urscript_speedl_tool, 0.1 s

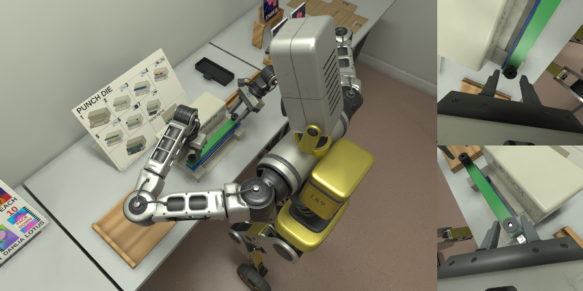R 60 928 760, -60 75 -29, -44 0 90, 44. L -101 904 567, 0 100 0, 91 0 -41, 44. Base. Camera 1863, 0 83 55, 100 0 0

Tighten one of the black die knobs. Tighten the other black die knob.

speedl(in_tool([0.000, 0.001, 0.000, 0.12, 0.00, -0.13]), a=5) # right
rq_move(153) # right
speedl(in_tool([0.000, 0.000, 0.000, 0.00, 0.00, -0.18]), a=5) # left
rq_move(154) # left
set_base([0.000, 0.000, 0.00])
